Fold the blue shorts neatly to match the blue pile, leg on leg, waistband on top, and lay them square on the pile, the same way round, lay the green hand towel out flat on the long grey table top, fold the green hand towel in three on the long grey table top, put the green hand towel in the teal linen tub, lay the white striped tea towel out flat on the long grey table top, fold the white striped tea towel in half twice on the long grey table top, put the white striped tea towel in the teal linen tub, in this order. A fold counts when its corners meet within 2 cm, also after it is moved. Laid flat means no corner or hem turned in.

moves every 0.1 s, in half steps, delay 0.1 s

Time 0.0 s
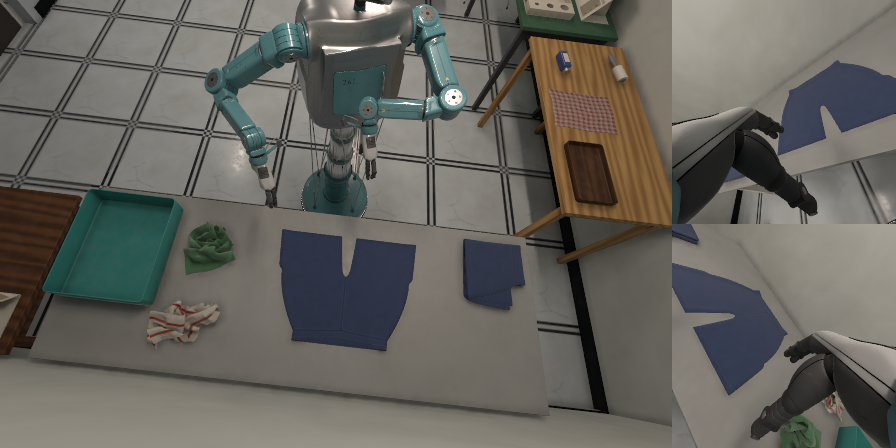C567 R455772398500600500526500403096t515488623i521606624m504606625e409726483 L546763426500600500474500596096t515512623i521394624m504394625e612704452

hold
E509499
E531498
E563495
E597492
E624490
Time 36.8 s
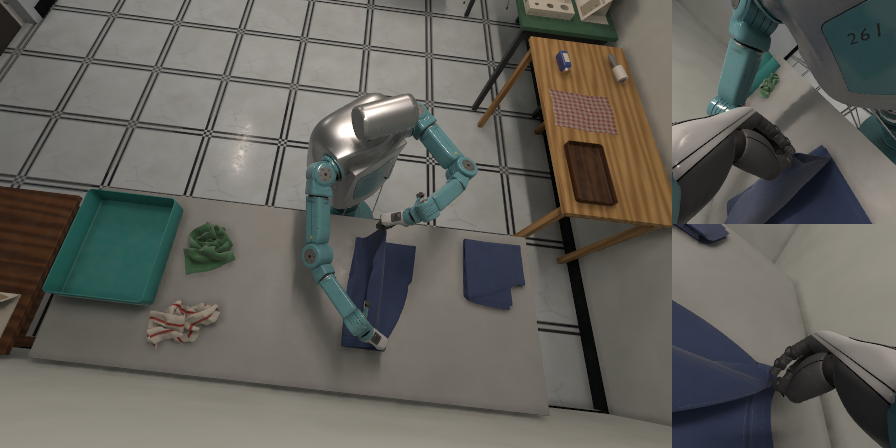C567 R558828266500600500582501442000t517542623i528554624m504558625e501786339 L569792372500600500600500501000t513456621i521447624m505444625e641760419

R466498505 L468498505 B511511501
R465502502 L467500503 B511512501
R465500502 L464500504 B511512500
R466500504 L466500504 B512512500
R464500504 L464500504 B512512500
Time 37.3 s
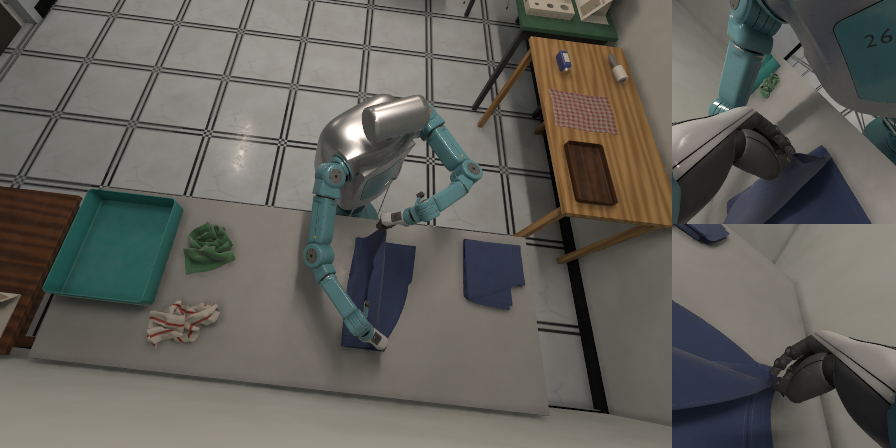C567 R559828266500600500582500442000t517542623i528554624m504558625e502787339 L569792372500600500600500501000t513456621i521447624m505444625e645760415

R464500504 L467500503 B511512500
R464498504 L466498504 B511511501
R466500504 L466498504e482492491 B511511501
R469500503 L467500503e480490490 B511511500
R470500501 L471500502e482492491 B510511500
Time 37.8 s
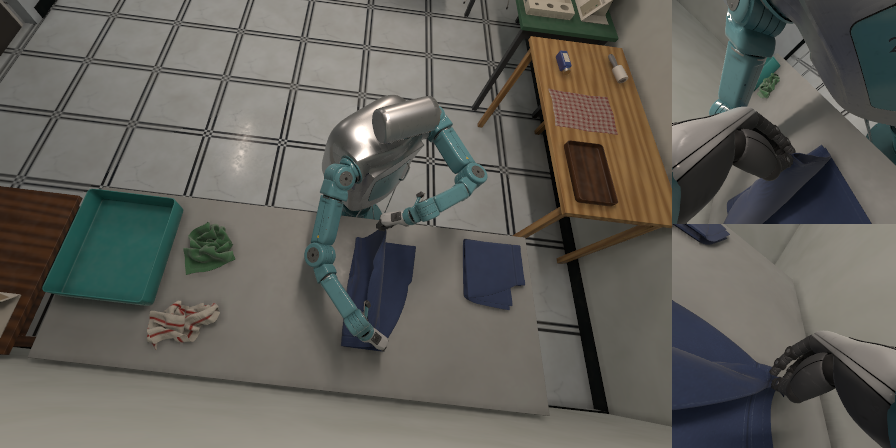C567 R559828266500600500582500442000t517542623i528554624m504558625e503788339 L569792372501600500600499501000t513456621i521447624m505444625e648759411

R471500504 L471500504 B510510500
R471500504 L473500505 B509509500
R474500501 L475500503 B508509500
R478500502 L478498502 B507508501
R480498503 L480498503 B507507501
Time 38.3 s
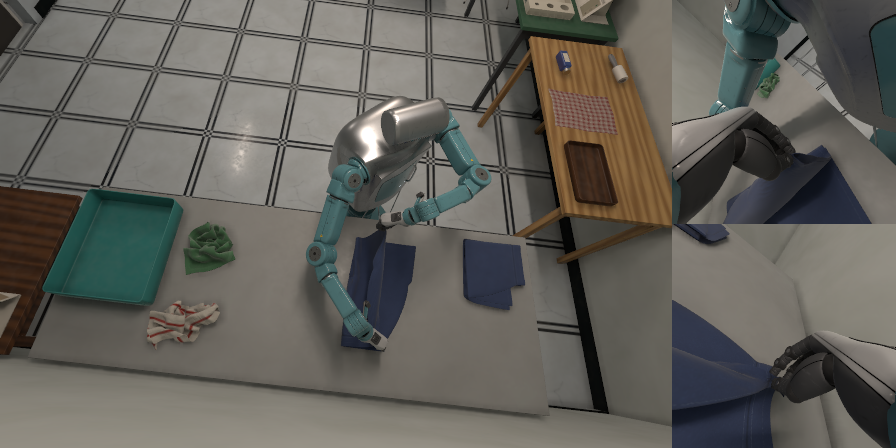C567 R558828266500600500582500442000t517542623i528554624m504558625e505787340 L569792372501600500600499501000t513456621i521447624m505444625e651757408

R482500502 L482500502 B506506500
R485500501 L485500501 B505505500
R489500502 L489498502500502500500 B504504500
R491500501 L491498501 B503503500
R494500500 L494500500 B502502500
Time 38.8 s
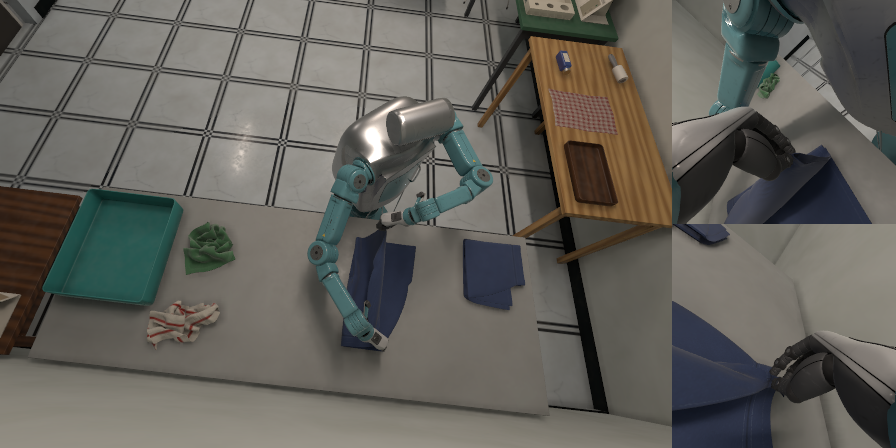C567 R559828266500600500582500443000t517542623i528554624m504558625e506787341 L569792372500600500600500501000t513456621i521447624m505444625e652757406

R496500500
hold
R500500500500502500500
hold
hold
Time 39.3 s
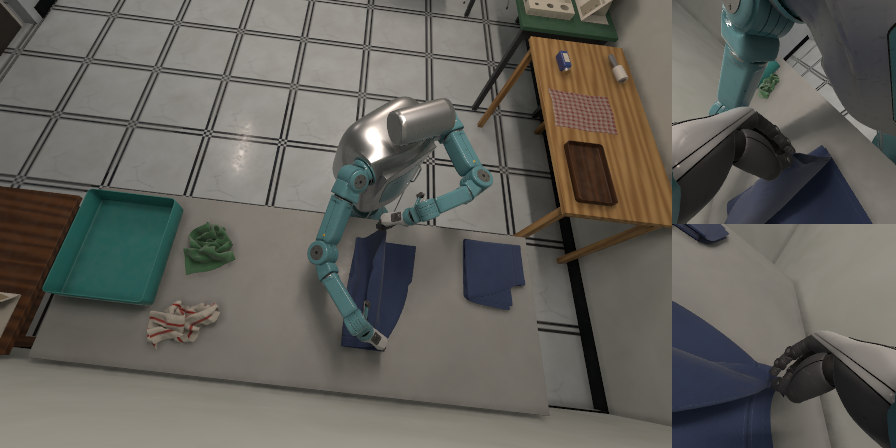C567 R558828266500600500581500442000t517542623i528554624m504558625e506787341 L569792372500600500600500500000t513456621i521447624m505444625e652757406

L507504498
R503500499501500503500 L515506499501500503500e517496506
R504502500500498504500 L526510499500502504500e528492511
R507502498500498506500 L531512497500502506500e532490512
R507502498500498506500 L536516496500502506500e535494515
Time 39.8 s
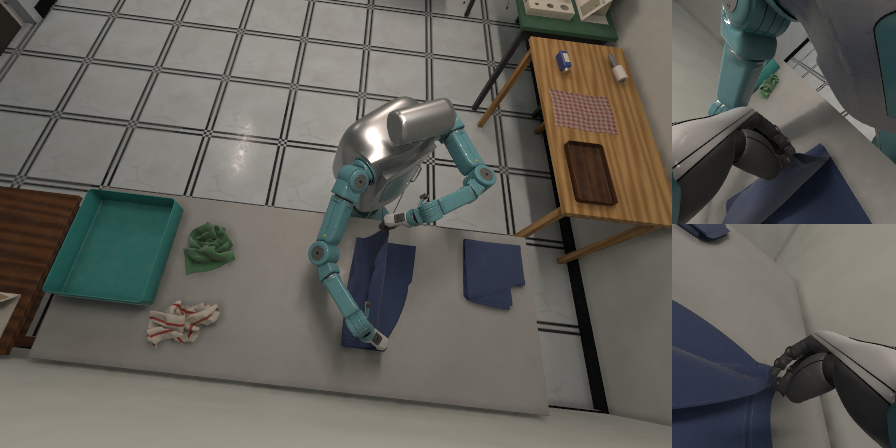C567 R559828266497600501582502442000t517542623i528554624m504558625e507787341 L573793371498600500600502500000t513456621i521447624m505444625e655756407

R505502498500500506500 L538520495502502507500e538496519
R504504500500500506500 L540522496502502507500e534500517
R507504498502498507500 L540522496502502507500e532512516
R508504497502498507500 L538522495500502506500e530526518
R507504498500498506500 L537524497500500506500e526538516
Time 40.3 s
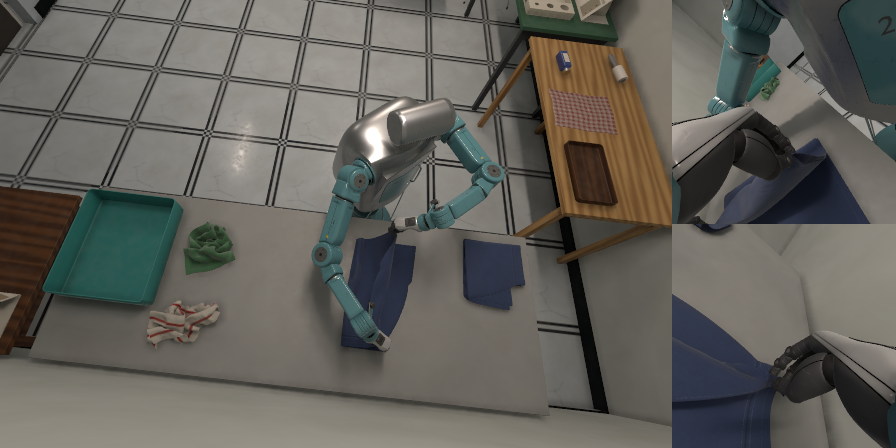C567 R560829265491600501582508443000t517542623i528554624m504558625e510786339 L583799370492600501600508498000t513456621i521447624m505444625e664757411

R505504498500498506500 L536526496500500506500
R505504498502498507500 L536528496502502507500
R507506498502498507500 L536528496502502507500
R507506498500498506500 L533530498502502507500
R507508498502498507500 L531530497500502506500
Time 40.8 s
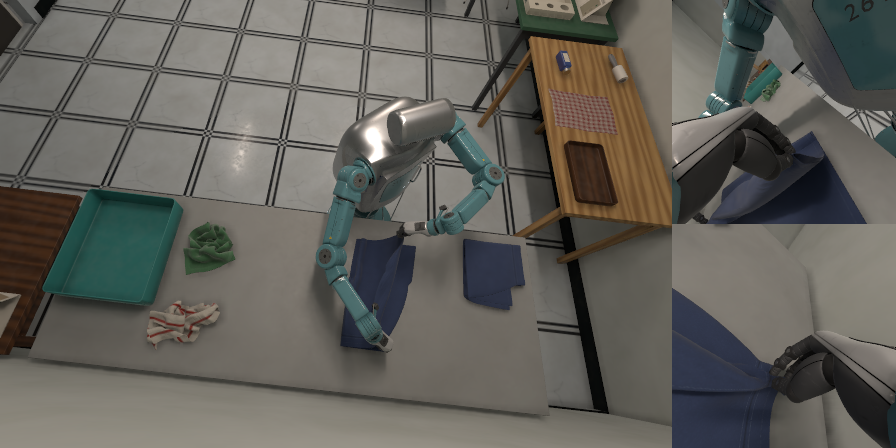C567 R562830265486599502582513445000t517543622i528554624m504558624e514786338 L591805369486599502599514497000t513456621i521447624m505444625e670766416

R505508498502498507500 L531532497500502506500
R505508498502496507500 L531532497500502506500
R507508498500496506500 L529534498500500506500
R507508498500498506500 L527534497500500506500
R505510498502498507500 L527536497500502506500
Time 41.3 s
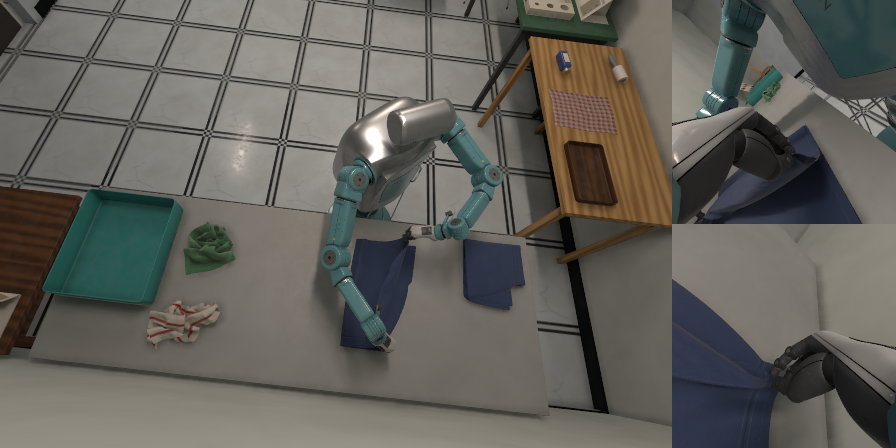C567 R563832264480598502583518447000t517543622i528554624m504557624e518785336 L599814368480598502598520496000t513456621i521447624m505444625e674774420

R505510498502498507500 L527536497500502506500
R507510498502498507500 L524538498502502507500e502520511
R505510498500498506500 L524538498
R505512498500498506500 L522538498500502504500
R504512500502498505500 L520540499500502506500
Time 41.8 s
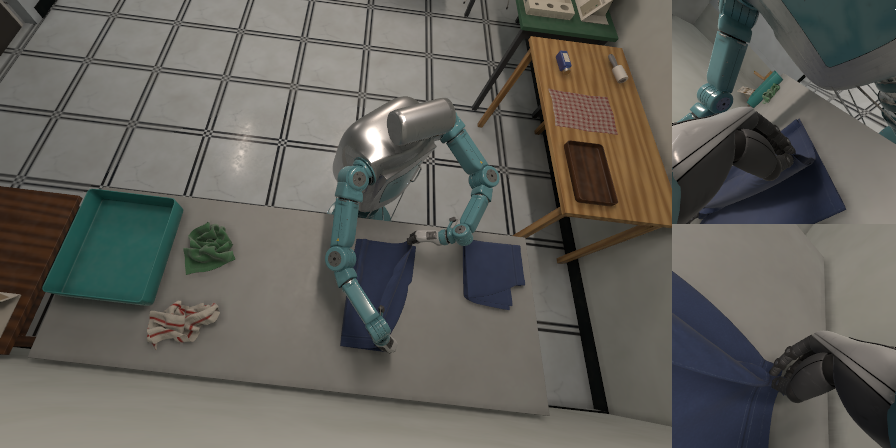C567 R564835264473596502582524449000t517543622i528554624m504557624e522785335 L606824368474596503596526494000t513456621i521447624m505444625e675780424

R504512500502498505500 L520540497500502506500
R504512500500498506500 L520540499500502506500
R505514498500498506500 L517540500500502506500
R503514497500498504500 L515538499499502504500
R503512499500498504500 L513534499499502502500
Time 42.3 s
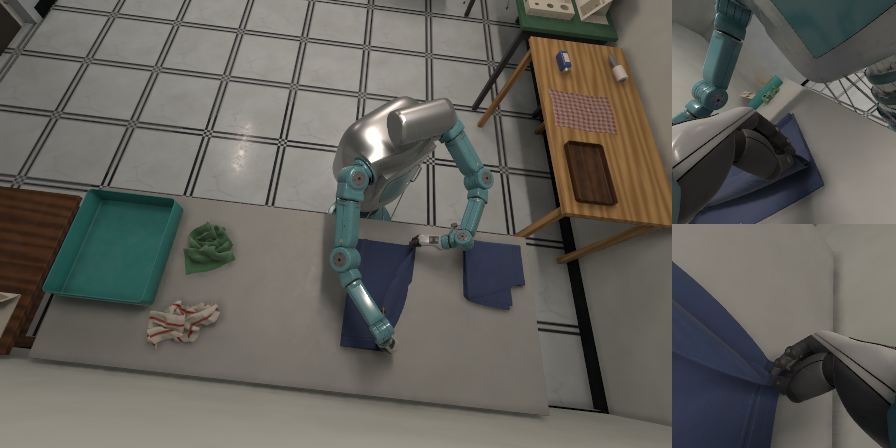C567 R565839264468595503582529450000t517543622i528554624m504557624e527784335 L611835368468595503594532492000t513456621i521447624m505444625e673788426

R503510499 L510528497499502502500
R503508499501500503500 L507520498499502502500
L503510499
L500504500
hold
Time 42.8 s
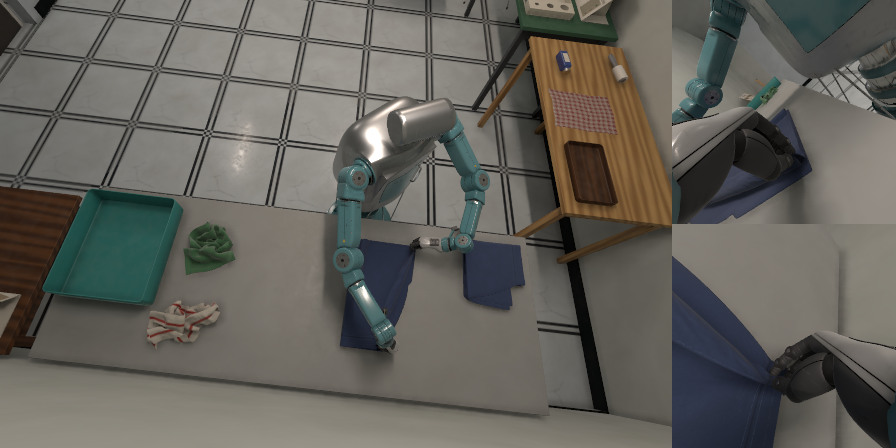C567 R566841263466594504581531451000t517543622i528554624m504557624e530784335 L613840367466594503594534491000t513456621i521447624m505444625e670791426

hold
hold
R498494499 L497488501
R496488500499500497500 L494474500e510484497
R493480502499502497500 L489462500501500498500
R491478501500502496500 L487454501501500496500
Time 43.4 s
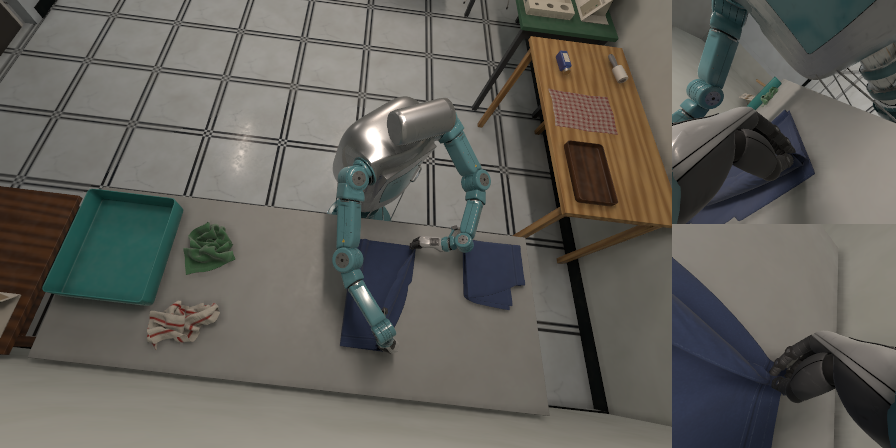C567 R566840263466594503582531451000t517543622i528554624m504557624e529784335 L612839367467594503594534491000t513456621i521447624m505444625e671789426

R491474501500502496500 L482446502500500496500
R489472502498502495500 L480440501500500496500
R487470501498502493500 L476438502500500494500
R485470501498502493500 L474438501500502494500e506460485
R485470501500502494500 L474440501500502496500e502458484
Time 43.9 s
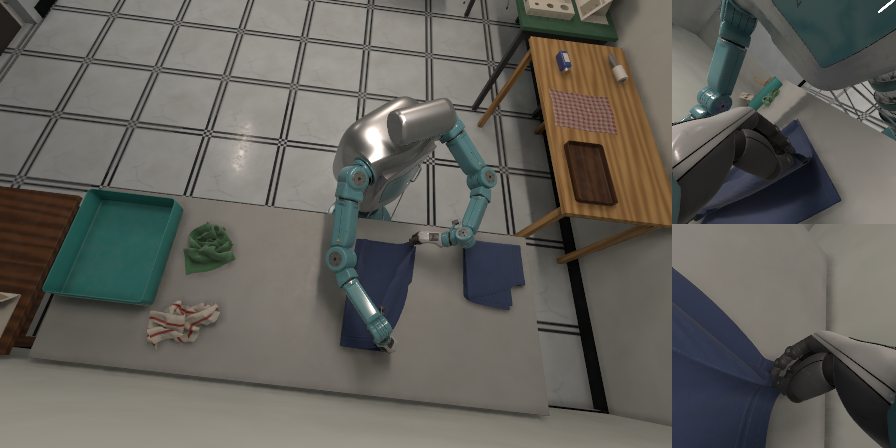C567 R563833264471596502582526449000t517543622i528554624m504557624e522784335 L607824368471596503595529491000t513456621i521447624m505444625e674782424

R484472503500502494500 L471442502500500496500
R484470503498502493500 L467442502500498494500
R481472504498502495500 L467442502500498494500
R480474501500502494500 L465444502500500496500
R480476501500502494500 L463446503500500496500
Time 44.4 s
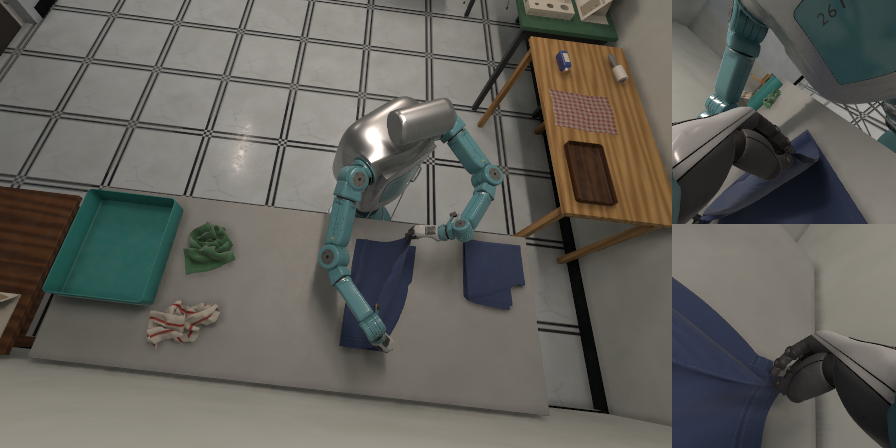C567 R559825264477597502582520447000t517543622i528554624m504557624e515782336 L600808368477597503597524491000t513456621i521447624m505444625e673772419

R480474503500502494500 L461448502500498494500
R478474502500502496500 L461448502500498494500e484454481
R478476502498502493500 L458450503500498494500
R476478502498502493500 L456452505498498493500
R475478503498502493500 L452454503498498493500e473442481
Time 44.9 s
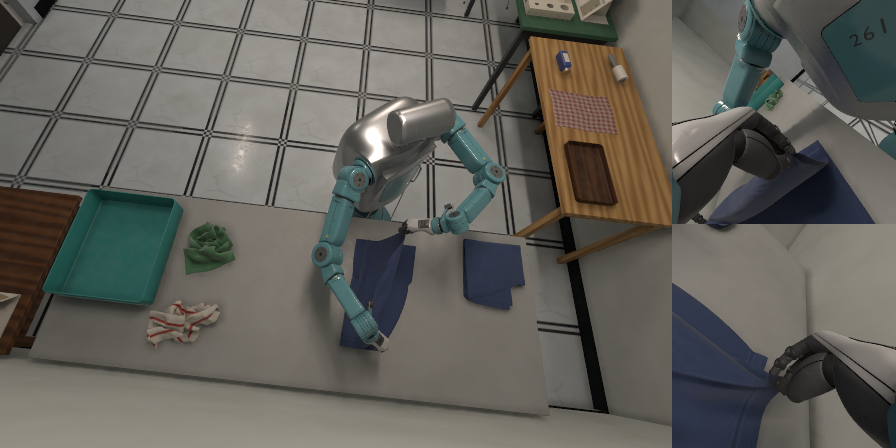C567 R554819265482598502582516446000t517543622i528554624m504557624e509781337 L591796369481598503598519492000t513456621i521447624m505444625e668761414

R475478503500502494500 L449456504500498494500e470424484
R475480503501502492500 L449458504500496494500e466426487
R475482503499502491500 L447460504498498493500e458442486
R473484503499502491500 L445464503498498493500e452448486
R475482503499502491500 L443466504499498491500e448442491
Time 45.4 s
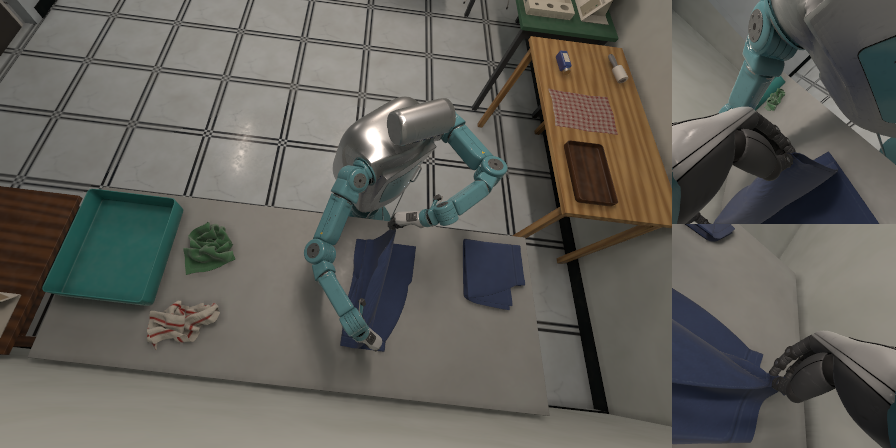C567 R548814266489599501582510444000t516543622i528554624m504557624e502779339 L578784370488599502599512494000t513456621i521447624m505444625e659745410

R474484501499502491500 L442468506499498491500e443446491
R475486503500502494500 L442470506498498493500
R476488502500502494500 L445474505500498494500
R480490503500502494500 L452478503500498494500
R482492502500502494500t503526487 L460484504500498496500
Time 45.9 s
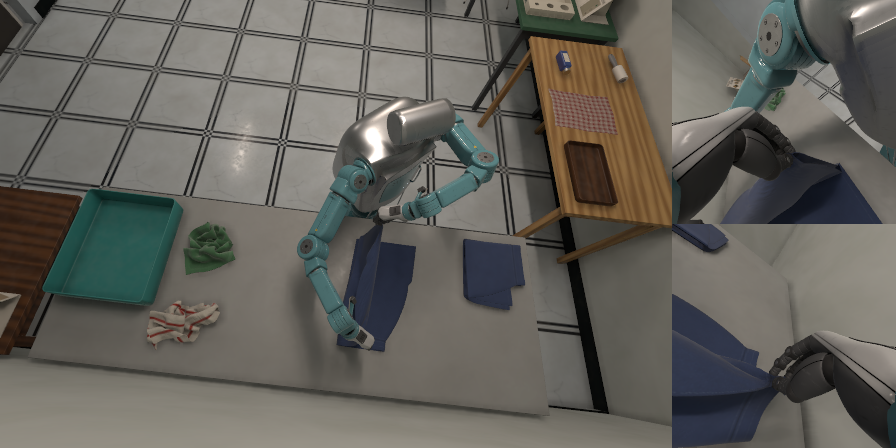C567 R541809267496600500582503442000t516543622i528554624m504557624e496778342 L562775371496600501600504496000t513456621i521447624m505444625e645733408

R489494502500500496500 L469490503499498497500
R494496500 L485494501499500497500
hold
Rm501491496 L500498500
hold
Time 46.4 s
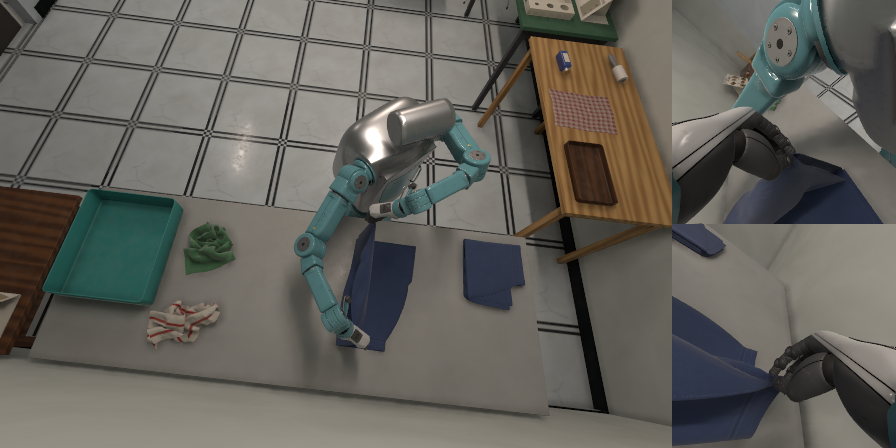C567 R538808267500600500581500442000t516544622i528554624m504557624e494777343 L555773371500600501600500497000t513456621i521447624m505444625e638731407

hold
hold
hold
hold
hold
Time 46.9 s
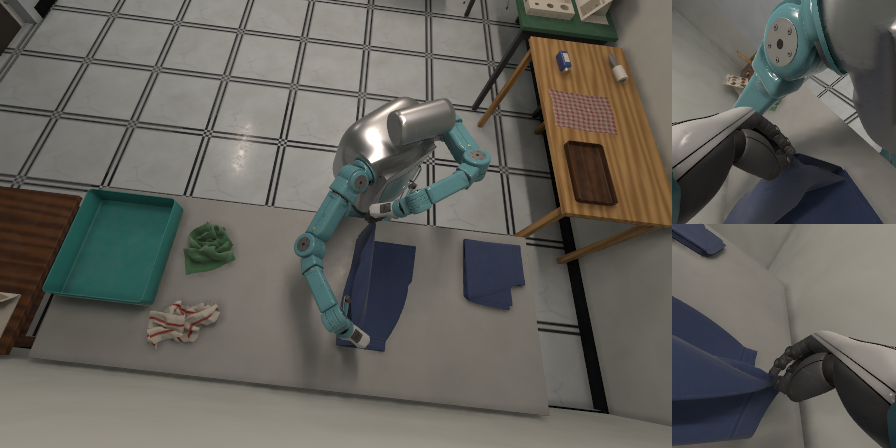C567 R538808267500600500581500442000t517544622i528554624m504558624e494777343 L555773372500600501600500497000t513456621i521447624m505444625e638731407

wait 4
R496498500 L493500502500500504500
R491498501 L484500503500500506500
R487498501 L478500502500500511500
R487498501 L473500503501500513500
R487498501 L473502505501500515500e503514497
R484500503 L473504505500500517500e501510496
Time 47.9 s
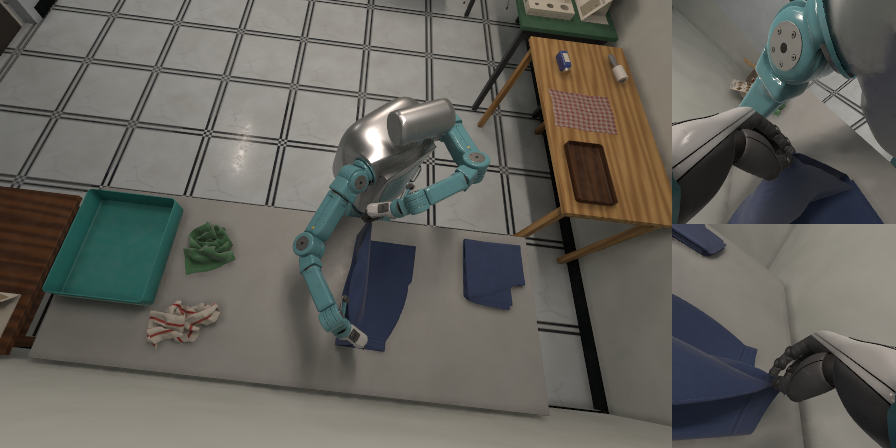C567 R536807267500600500581500442000t517544622i528554624m504558624e493777344 L551773372492600501600508497000t513456621i521447624m505444625e638733406

R484500503499500497500 L476506506501502520500e509510499
R489500500 L483508504501502520500e512514496
R500502500499500502500 L501514503501502515500
R509502499 L521520501500502511500
R516504497500498504500 L539520500
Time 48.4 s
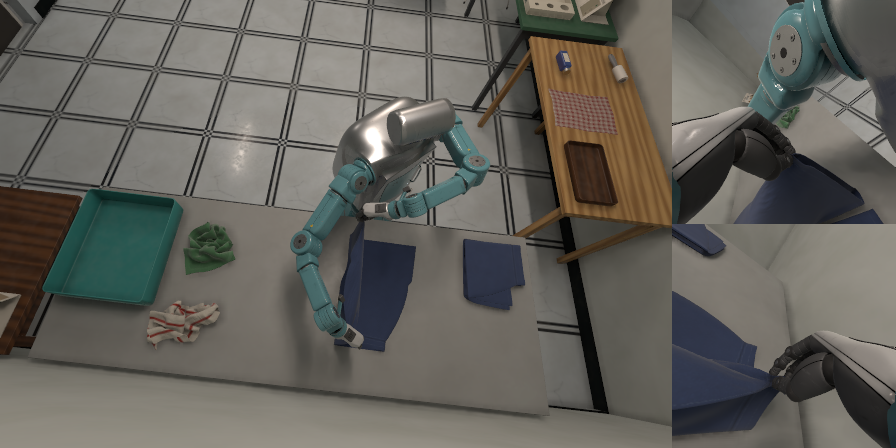C567 R533808267500600499581500442000t517544622i528554624m504558624e491776345 L545775373477597502597523496000t513456621i521447624m505444625e640737406

R520506497500498504500 L546518498
R522508498500498504500 L548518499500502500500
R520508497500498504500 L548518499
R520506497500500504500 L548518497
R520508497500500504500 L548518497499502502500
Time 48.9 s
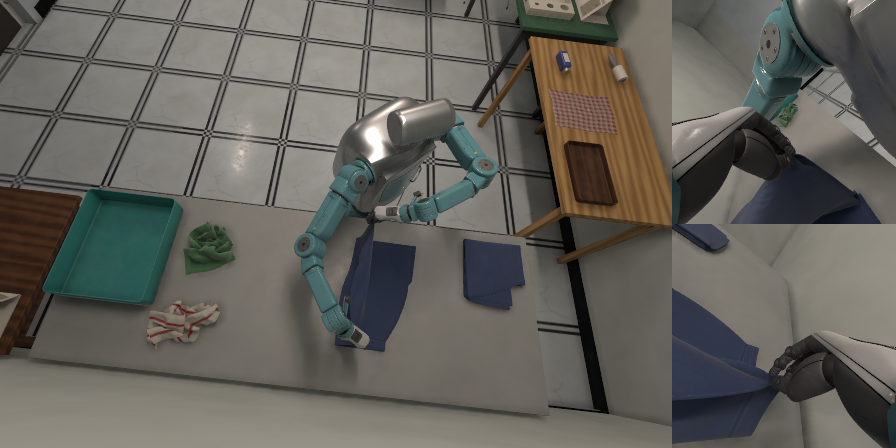C567 R538809267496600500582503443000t517544622i528554624m504558624e495777343 L556780373474597502596526494000t513456621i521447624m505444625e651743407

R522508498502498507500 L546518496
R522510498502498507500 L546518496
R523510496500500506500 L546518496502500501500
R522512498500500506500 L546518496
R522512498500500506500 L546520498501502503500
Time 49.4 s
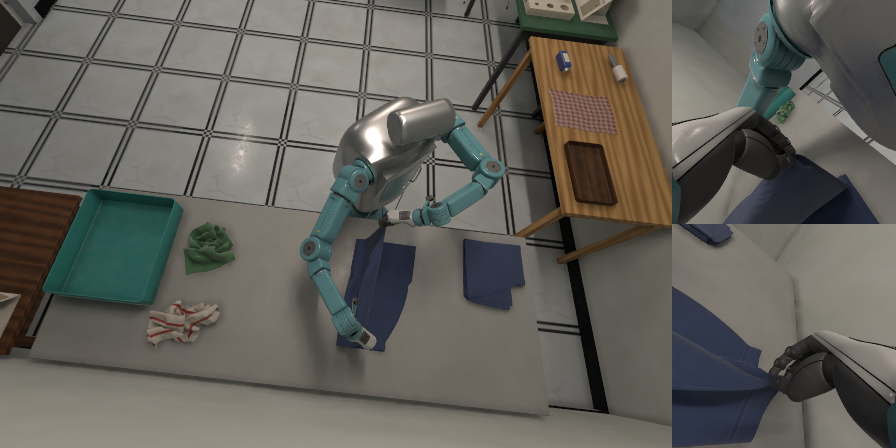C567 R544812266491600501582508444000t517544622i528554624m504558624e500779340 L569785372473596502596527494000t513456621i521447624m505444625e660749410

R522512498500498504500 L546520496
R522512498500498506500 L546522496
R522512498502500507500 L546524496499500502500
R520512497502500507500 L544526497
R520516497500498506500 L542528497499502502500
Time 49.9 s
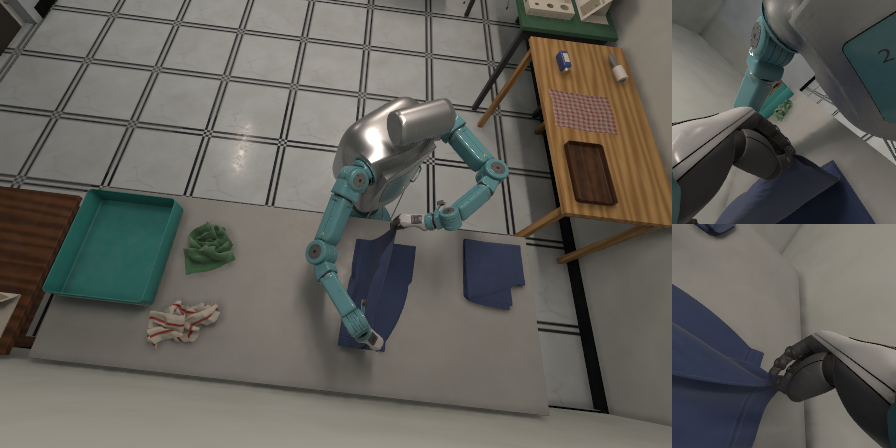C567 R549815265485599501582513444000t517544622i528554624m504557624e505780338 L581790371471596503595529493000t513456621i521447624m505444625e668755414

R520516497500498506500 L540530496e518518513
R518518498502498507500 L540532496e518518515
R518516498 L540532496501500503500e518522515
R518516498500498504500 L535534498e516526515
R519520496500498506500 L535536498499502502500e514526514
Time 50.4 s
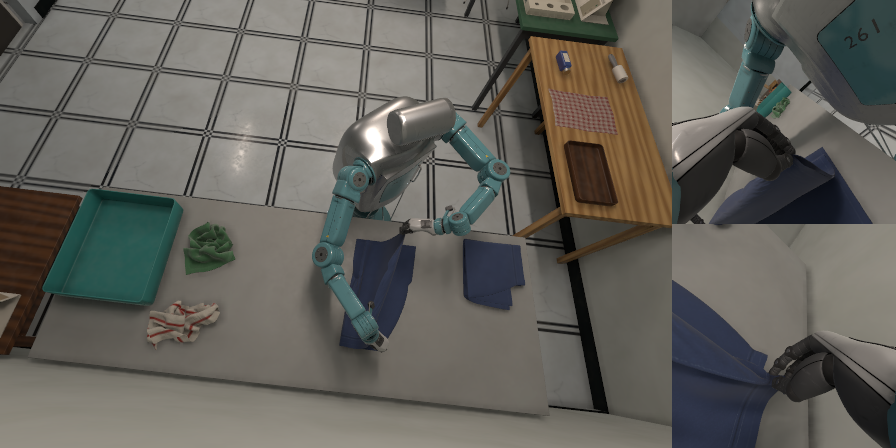C567 R554819265479598502582518446000t517544622i528554624m504557624e511781337 L592799370470595503595531492000t513456621i521447624m505444625e674761418

R517518496500498506500 L533538498499502502500e510526512
R518518498502498507500 L533540498e510526512
R515520499 L531540497501500503500e508526512
R515522499500498504500 L529542496e507526511
R514522497500498506500 L527542497499500502500e505526510
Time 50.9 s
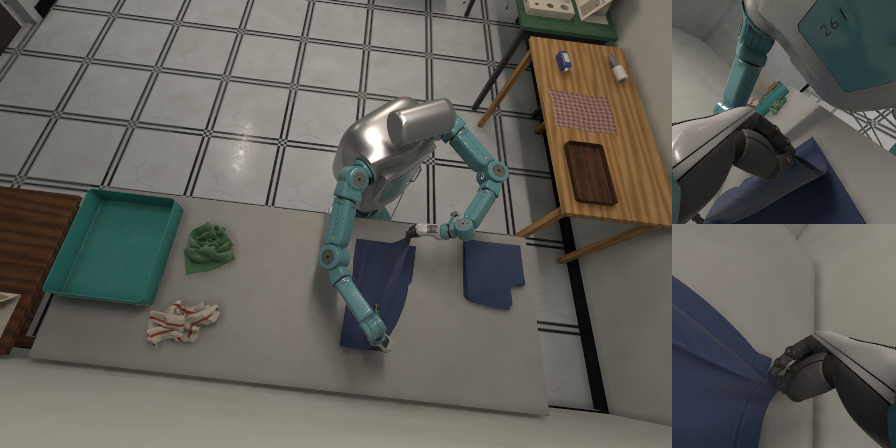C567 R558824264474597502582523447000t517544622i528554624m504557624e517782335 L600808369468595503594532491000t513456621i521447624m505444625e677768421

R514522497500498506500 L524544498499502502500e501526509
R513522499502500505500 L522544498e499526508
R511524498502500505500 L520546499501500503500e497526507
R513524499500498504500 L520546499e497526507
R511524498500498506500 L520546499499500502500e495526507
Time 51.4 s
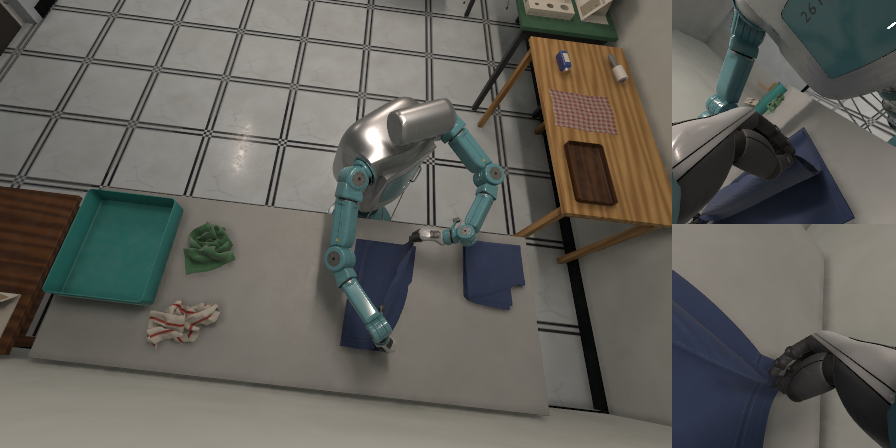C567 R562830264469595503581528448000t517544622i528554624m505557624e522783335 L606821368465594504593535491000t513456621i521447624m505444625e677776423

R511526498 L518548498499500502500e493526506
R510526497500500504500 L515548499e492524503
R509526499500500504500 L513548501499500502500e490524503
R507524498500498504500 L511546500
R507522498 L509540499
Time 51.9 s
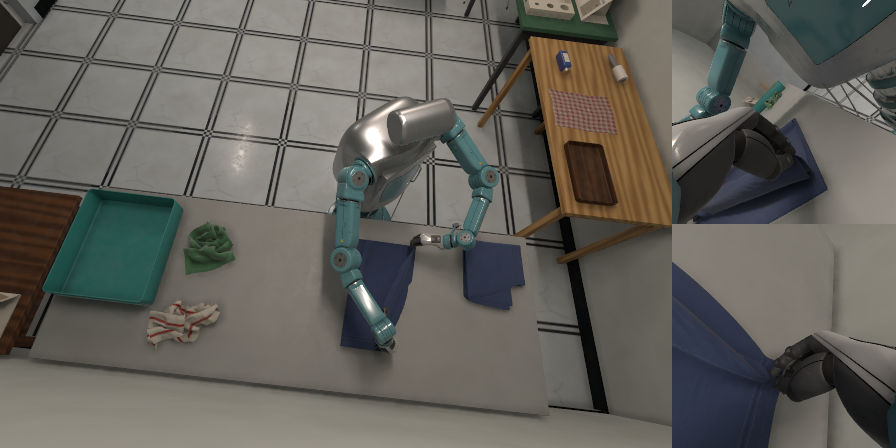C567 R564837263465594503580532449000t517544622i528554624m505557624e528784334 L611833368463593503593537491000t513456621i521447624m505444625e675782425

R505518498499500502500 L505532498502500501500
R504512500 L504524500
R502506501499500502500 L502514501500500500500
hold
hold
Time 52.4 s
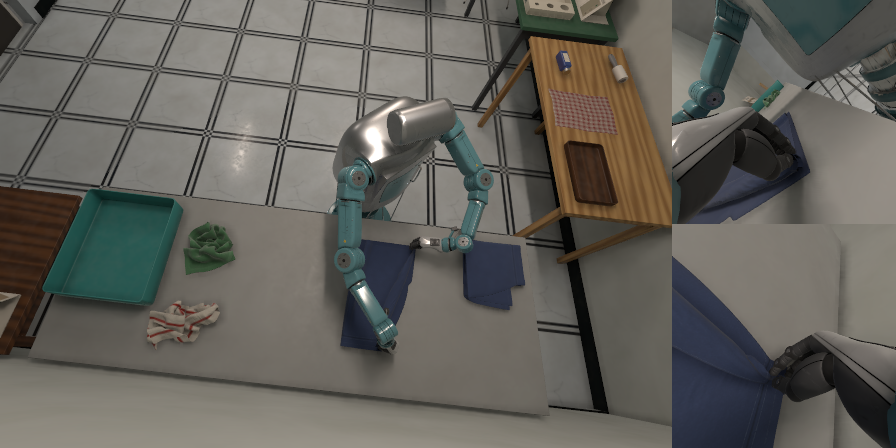C567 R566841263463593503579533449000t517544622i528554624m505557624e531784335 L612841368463593504592537491000t513456621i521447624m505444625e672787425

hold
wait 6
L498502499
L496506500
L493510502
L492510503
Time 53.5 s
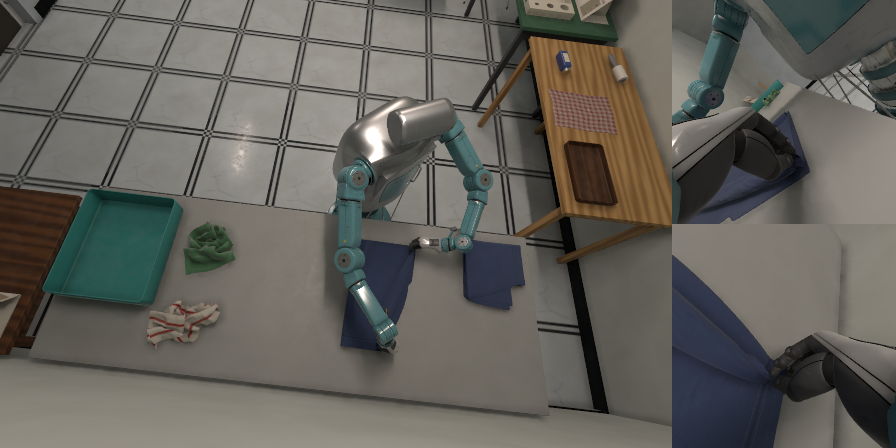C567 R566841263463593503579533449000t517544622i528554624m505557624e531784335 L612842368463593504592537491000t513456621i521447624m505444625e672787425

L488508504
L484504503
L481502504
L481502504
L481502504
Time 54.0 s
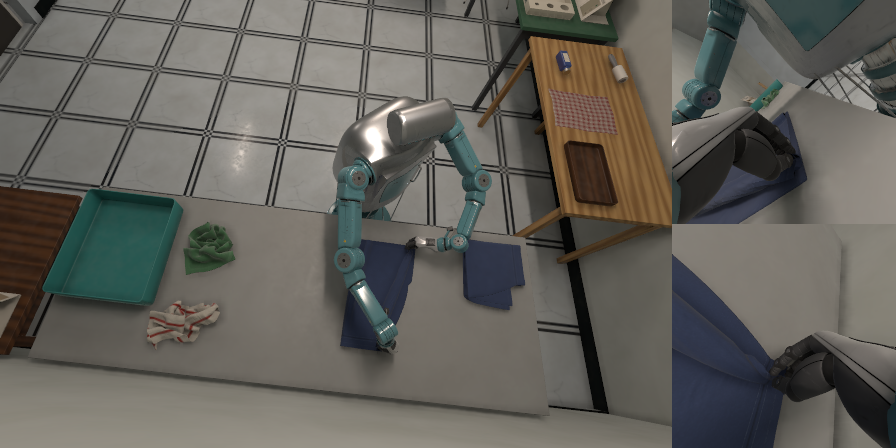C567 R566841263463593503579533449000t517544622i528554624m505557624e531784335 L608843369463593504592537491000t513456621i521447624m505444625e671788425

L482500502
L484500503
L484500503
L487500501
L491500501
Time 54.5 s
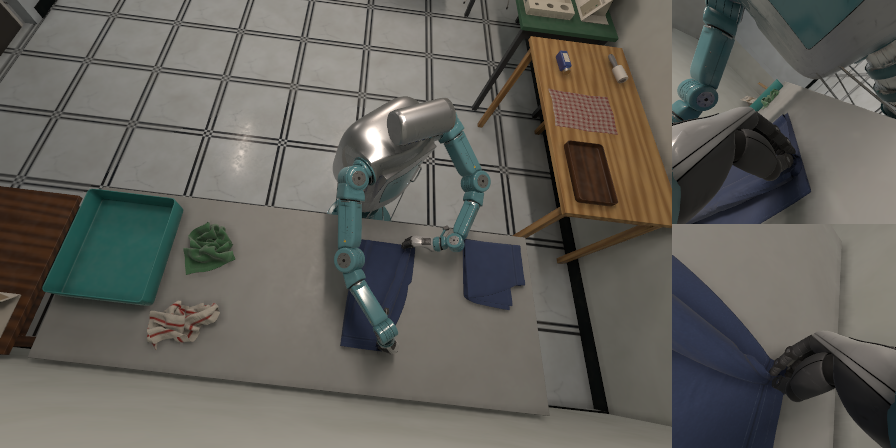C567 R566841263463593503579533449000t517544622i528554624m505557624e531784335 L604843369463593504592537491000t513456621i521447624m505444625e670789424

L495500502
hold
hold
hold
R498494499 L501490498e507490498
R496488499501500498500 L499476497e511482498
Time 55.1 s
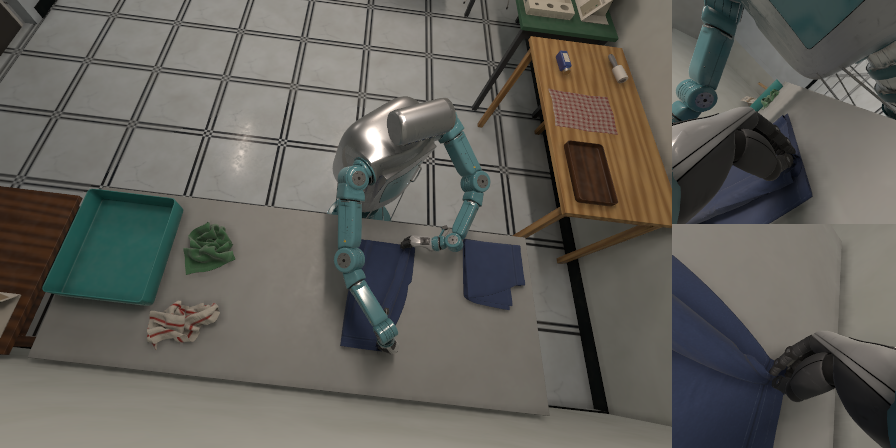C567 R566841263463593503579533449000t517544622i528554624m505557624e531784335 L603843370463593504592537491000t513456621i521447624m505444625e670789424

R494480500501502496500 L498462499e513478499
R493474502500502496500 L496452500e513476499
R489470502500502496500 L492444499e514472497
R487468501500502496500 L488440498e510470495
R487468501500502496500 L486438497e508468495
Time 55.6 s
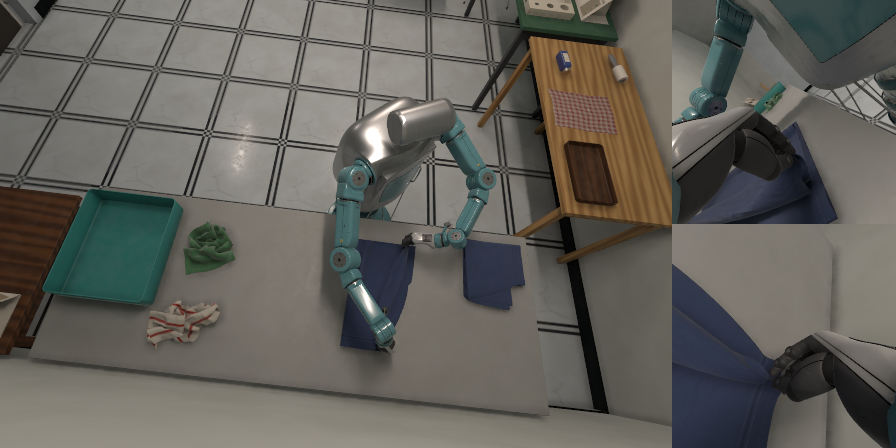C567 R564836263466594503580531448000t517544622i528554624m505557624e527784334 L602833369463593504592537491000t513456621i521447624m505444625e673783423

R487466501500502496500 L484438498499500502500e507468494
R484468503500502494500 L480440501e505470491
R482468502500502494500 L478440500
R482472502498502493500 L476442502
R482470502498500493500 L471444502
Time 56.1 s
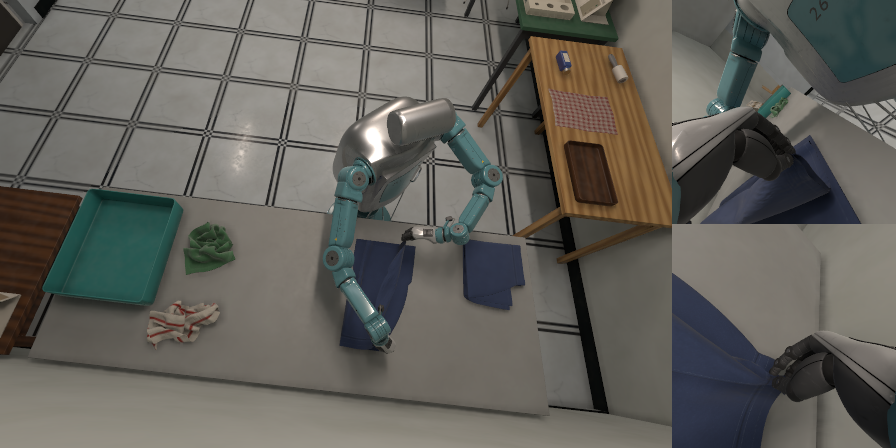C567 R560827264470595504580527447000t517544622i528554624m505557624e520782335 L597817369463593503592538491000t513456621i521447624m505444625e675775421

R480474503500500496500 L465446502
R480474503500502494500 L461450500502498501500e489468483
R480476503500502494500 L459454502
R480476503500500494500 L456454503
R480478503500500496500 L454456504
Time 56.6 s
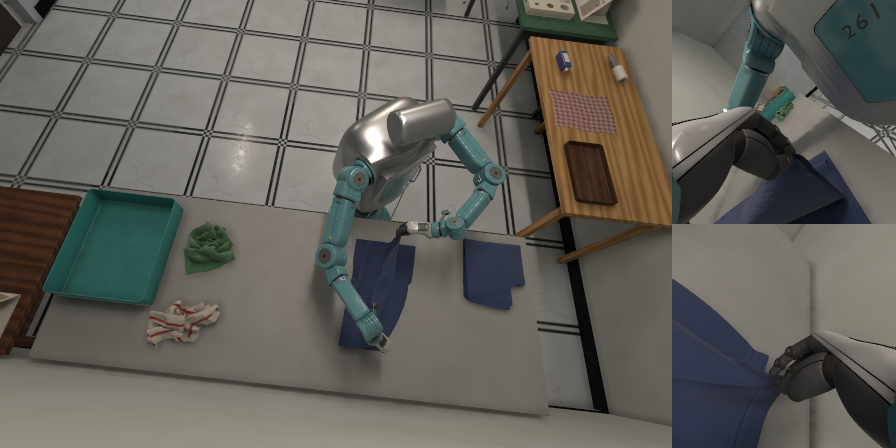C567 R555820264476597503581521446000t517544622i528554624m505557624e514781336 L588803369463593504592538492000t513456621i521447624m505444625e672767417

R480480503500500494500m500491496 L452458503
R476480502498502493500 L452462503500498500500
R473482503498502493500 L449464504
R469482503498502493500 L447466505e471470480
R466484504501500492500 L445468505e468470482
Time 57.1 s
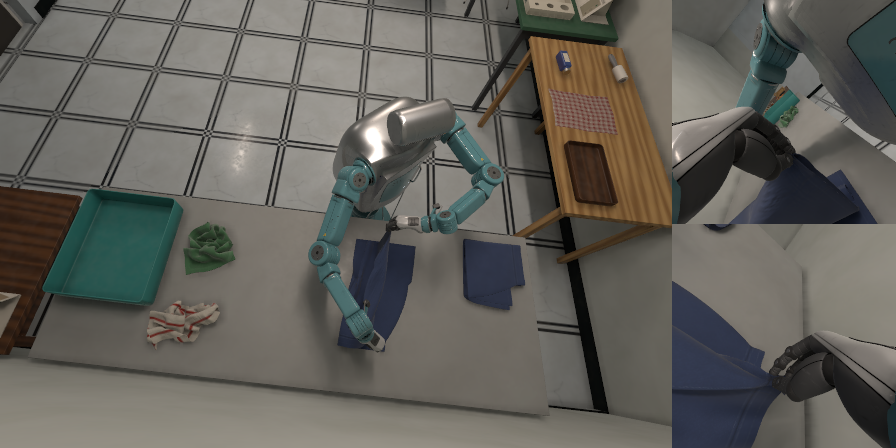C567 R550815265482598502582516445000t517544622i528554624m504557624e507779337 L575792370463593504592537493000t513456621i521447624m505444625e666761413

R464484504501500492500 L444470502501498503500e468476484
R463484503499502491500 L444472502
R460486504498502493500 L443474504
R458486503498502493500e462486516 L443474504499500502500
R458486503499502491500 L441476503
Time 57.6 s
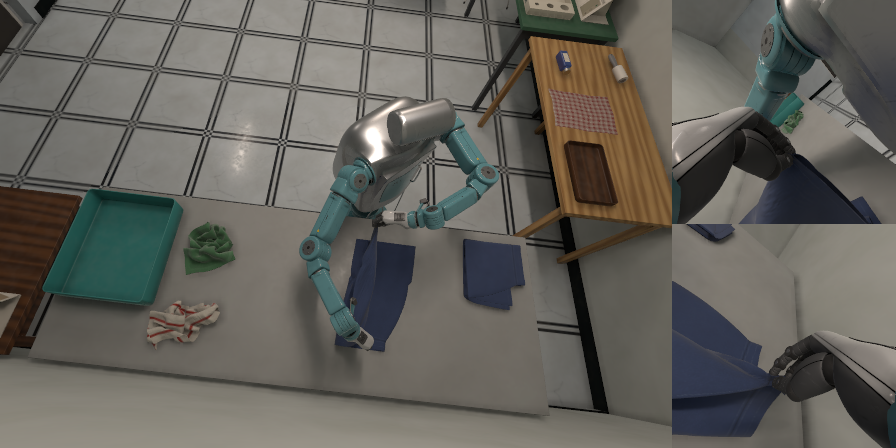C567 R539810266489599501582509444000t517544622i528554624m504557624e499778341 L559784372462592504592538494000t513456621i521447624m505444625e657754408

R457488505499502491500 L441478503499498504500
R457488505499502491500 L441478503
R457488505501502492500 L443478504501498503500
R464490504501502492500 L454480504e462478492
R474492501 L471486502500500500500
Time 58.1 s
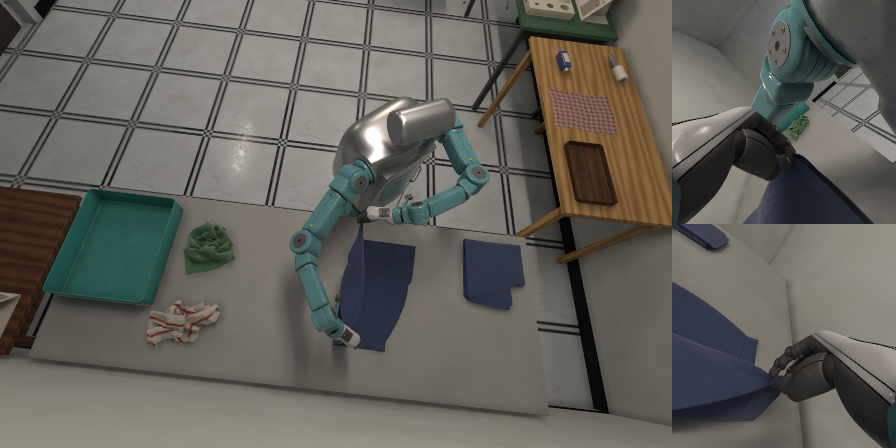C567 R528807267498600501581503442000t517544622i528554624m504557624e490774345 L543778373460592504591540495000t513456621i521447624m505444625e645751404

R498498499 L508494501500500496500
R522502498499500502500 L542502497500500489500
R540506496500500504500 L559510497499500487500
R544508495500500506500 L556518498499500487500
R538512495500498506500 L543530499498500489500
